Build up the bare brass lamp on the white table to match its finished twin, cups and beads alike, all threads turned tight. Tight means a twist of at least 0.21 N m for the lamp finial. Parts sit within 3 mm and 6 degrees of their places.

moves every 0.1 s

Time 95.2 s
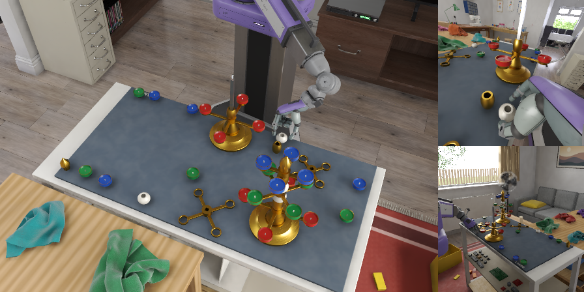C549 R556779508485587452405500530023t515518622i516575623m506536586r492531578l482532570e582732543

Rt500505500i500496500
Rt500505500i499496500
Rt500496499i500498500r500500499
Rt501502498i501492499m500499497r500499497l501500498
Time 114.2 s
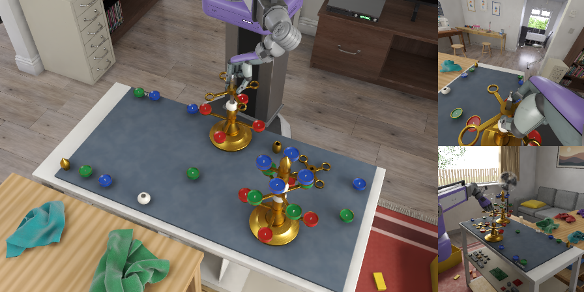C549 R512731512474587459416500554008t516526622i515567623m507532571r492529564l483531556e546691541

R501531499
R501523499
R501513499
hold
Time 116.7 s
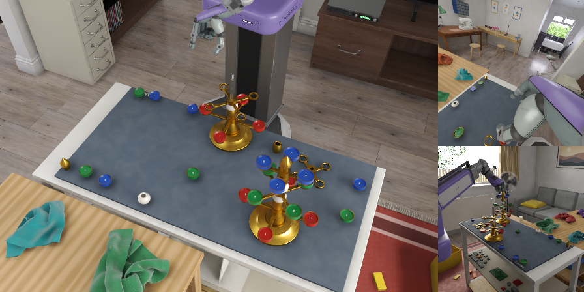C549 R487691511487592463406501535036t515510622i515585623m507536586r491531578l482532570e522656543

R426509473501496501500m500501501
R425511473501496501500
R426513472501496500500
R427515473501496500500
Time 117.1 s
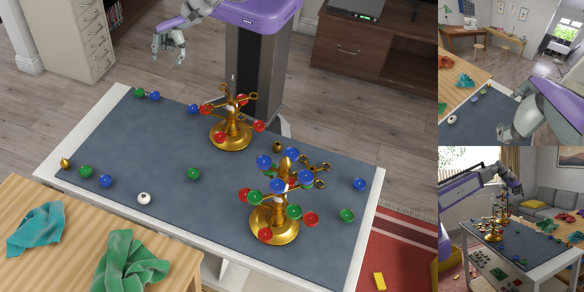C549 R460694501490593464404501530036t515510622i515585623m507536587r491531578l482532570e499658535

R427517472502495500500
R427520472502494500500
R429522472502494500500
R432529473502493500500
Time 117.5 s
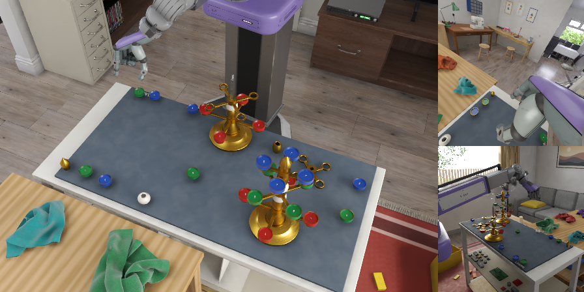C549 R434700491493594466403501523036t515510622i515585623m507536587r491531578l482532570e475662525

R435536473503492501500
R443548474504490500500
R450557475504489500500
R458565477504488500500
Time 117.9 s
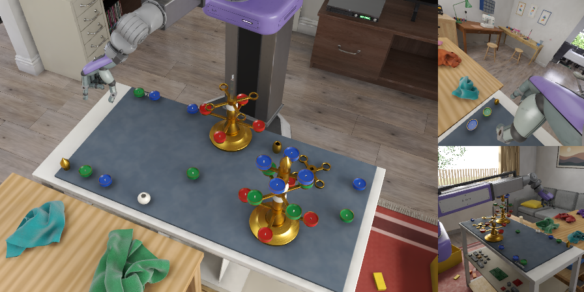C549 R412716482498595470401501511036t515510622i515585623m507536587r491531578l482532570e455673516

R464568479504489500500
R469572480505488501500
R474574481505488501500
R478575483505488501500
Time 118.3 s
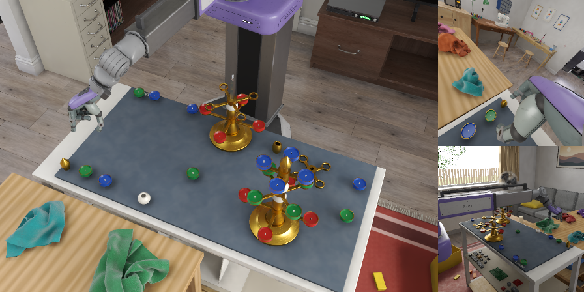C549 R401741474501597476400500495036t515510622i515585623m507536587r491531578l482532570e442694510

R480576484505489500500
R483570486504490500500
R487558488503492501500
R492541492502494501500
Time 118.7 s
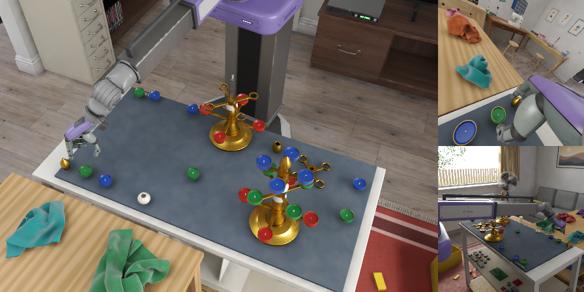C549 R394765470504598482402500482036t515510622i515585623m507536587r491531578l482532570e434714506

R496526495
R498513497501498500500
R499507498
R500505498
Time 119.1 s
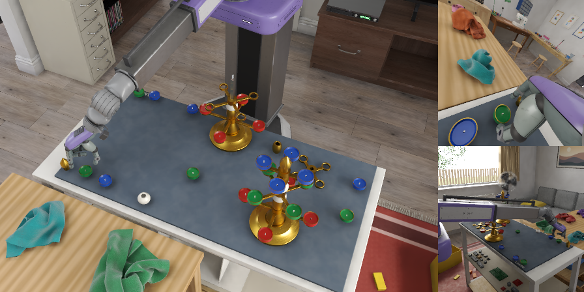C549 R393772469504598483402500479036t515510622i515585623m507536587r491531578l482532570e432720505

R500505498
hold
hold
hold
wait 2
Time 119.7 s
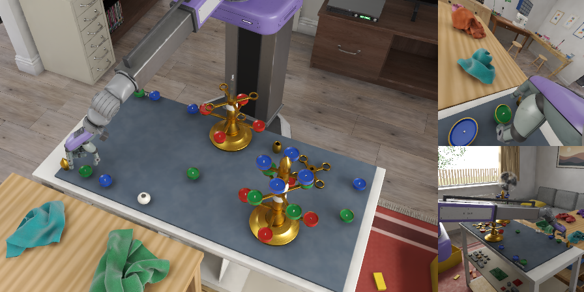C549 R393772468504598483402500479036t515510622i515585623m507536587r491531578l482532570e432721505

R501509499t500503500i500496500
R501516500t500507500i500493500
R501522500t500510500i500490500
R500521499t500509500i500494500
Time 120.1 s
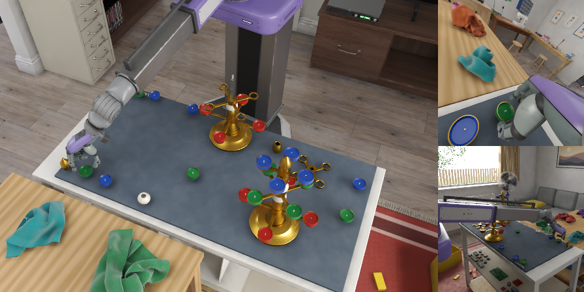C549 R393776469504598483402500479029t515514622i515580623m507536587r491531578l482532570e432724505

R500515499i500494500
Rt500504500i500496500
Rt500494500i500499500
Rt500500499i501494500m500499498r500500498l501500499
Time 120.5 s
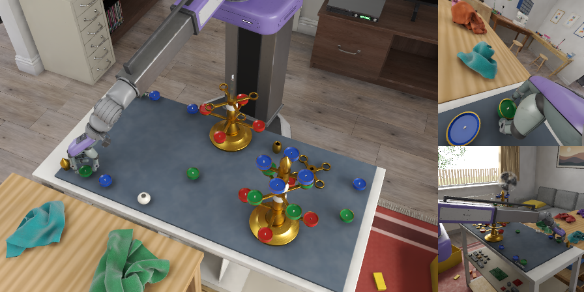C549 R393780469504598483402500479021t515519622i515575623m507536587r491531578l482532570e432727505

Rt500506498i501488499m500498496r500499496l502499496
Rt501512498i502486498m500498496r500499496
Rt501511498m500498496r500499496l502499496
Rt501517496i502484497m500498496r500499496l502500496
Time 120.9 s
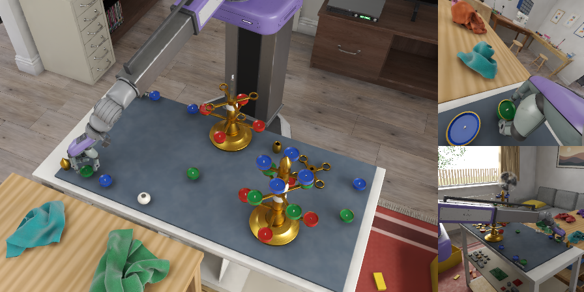C549 R393780469504598483402500479019t515518622i516570623m507534583r492530574l483531566e432727505

Rt500512498i500490499m500498496r500499496l501499496
Rt500508499i500494499m500499496r500499496l501499496
Rm500499496r500499496l500500497
R502497498t501506499m500499496r500499496
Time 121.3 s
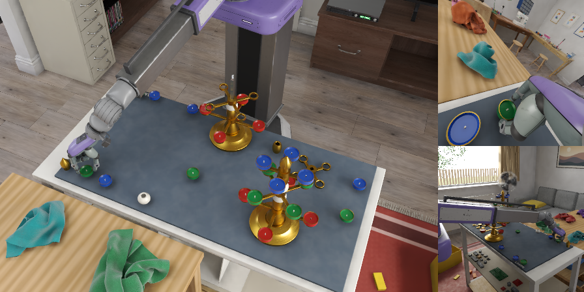C549 R393780469504598483402500479018t515519622i515571623m507533578r492529570l484530561e432727505

R505486499m500500497
R509470500t501507499r500500497
R514453501m500501499
R519441502500501500500t500508498i500492499m500500499
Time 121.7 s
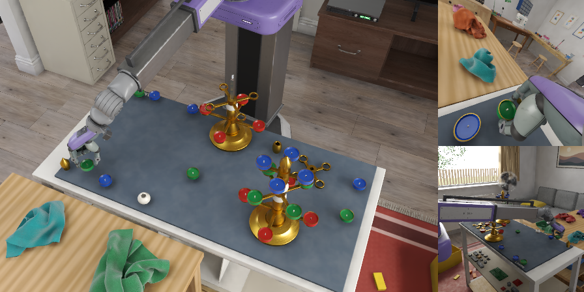C549 R396770469504598483402500479018t515518622i515571623m507533575r492529568l483530560e435718506

R524434503500502500500t500510498i501490499m500500498r500500497l501501500
R529433505500503500500t500512498i501489499m500500497l501501499
R535433506500504500500t501513498i502487498m500500497r500500497l501500499
R540436509501505500500t501514497i502485497r500500497l500500499
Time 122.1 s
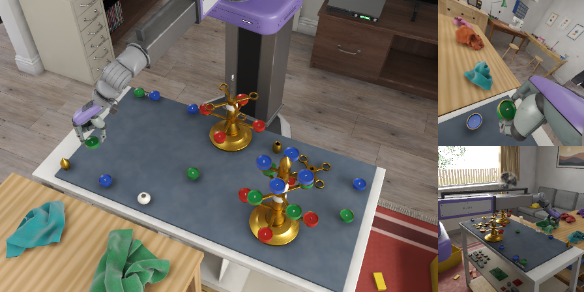C549 R406744472503598482402500482018t515519622i515571623m507533572r492529566l483531558e445696508

R545441511501506500500m500500498r500500497
R552448514501508500500t501513497i502487498
R559457517500510499500t501516497i502485498
R566467519500512499500i502485497l501500500
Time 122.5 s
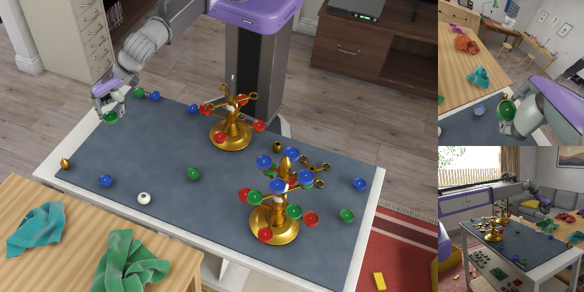C549 R424723477501598482400500492018t515519622i515570623m507533570r492529564l483531557e463678512

R570477522500514500500
R572484523501514500500t501511498i501488498
R573488523501512499500t501510498i501490499
R572488522501510499500t501514497i501487498
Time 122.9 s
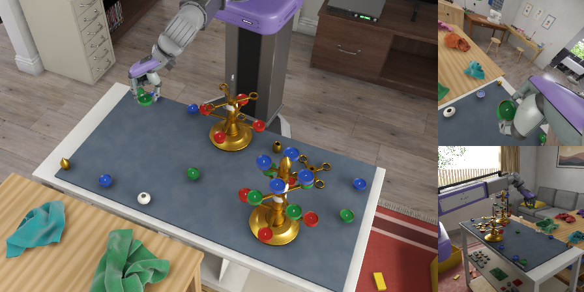C549 R450715487498598482400500509018t515519622i515570623m507533570r492529564l483531557e487672518

R573489522501508499500
R574489521501506500500t501510498i501490498
R574488520501504499500t501508498i501493499
R573487520501503499500t500507498i501494499m500500502l501500502
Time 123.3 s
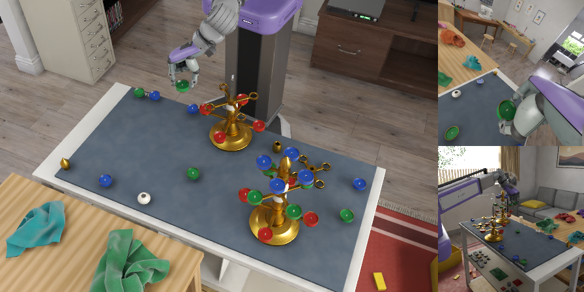C549 R474710495496598482401499517018t515519622i515570623m507533570r493529564l483531557e511668525

R573487519501501499500t501511498i502490499
R575488520t501516497i502485498m500500501
R575491519501499499500i502484497m500500499l500500501
R573500520t501516497i502483497
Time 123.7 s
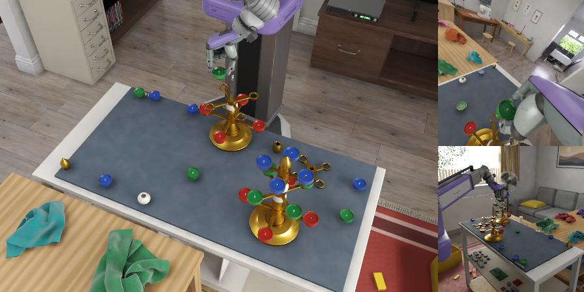C549 R504704505496598482402499518017t515519622i515570623m507533571r493529564l483531557e533663533

R571512521501501499500t501512498i502487498
R562531522501503499500t500511498i501490499m500500499l501500500
R548549521501506499500t501510498i501491499
R529560517501507499500i501491499m500500501l501500501
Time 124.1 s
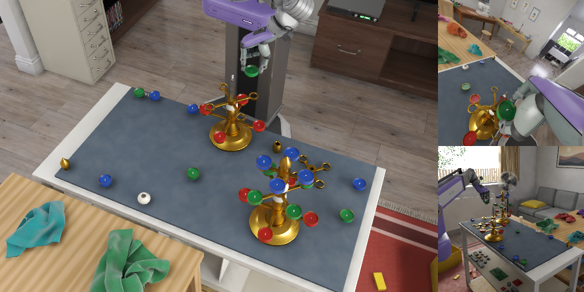C549 R527713514496598483402500521018t515518622i515570623m507533570r493529564l483531557e551671540

R514560513501508499500t501507499i501494499m500500503r499501500l501500502
R504548508500506500500t500506499i500495499m500500505r499501502l500500504
R500532504500504500500t500505499i500496499m500501506r499501504l500500505
R499518501t500505499i500497499m499501506r499500504l500501506
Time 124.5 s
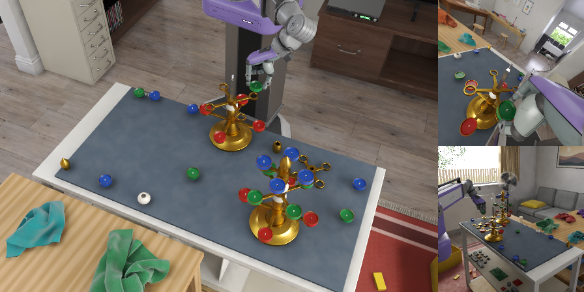C549 R530731518494598483404499529019t515518622i515570623m507533575r492530567l483531560e554686543

R499509499501501499500m499501505r500500504l501501505
R500504498t501510498i501492499l501501504
Rt501515497i502486498m500500499r500500499l501500501
R501502499t501518496i502483497m500499496r500499496l501500497
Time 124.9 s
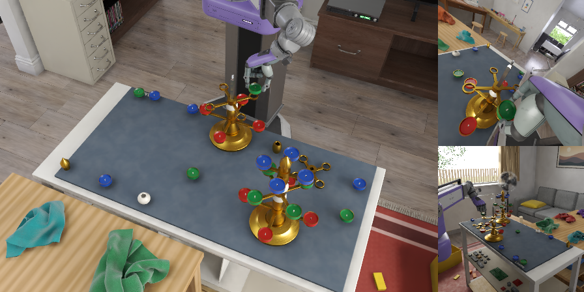C549 R530733518495599484405500530018t515519622i515571623m506534579r492530572l483531564e554687542

Ri502482497
Rm500499496r500499496l501500496
Rm500499496r500499496l501500497
Rt501516496i502484497m500500496r500500496l500500497
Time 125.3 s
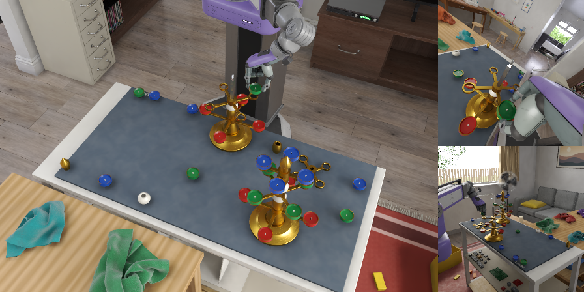C549 R530733518495599484405500530017t515519622i515570623m507532574r492528567l483531559e554687542

Rt501513497i502487498
Rt501511498i502489499m500500497r500500497
R500502499t500510498i501491499m500500499r500501498l501500500
R498505500498500498500t500509499i501491499l501500501
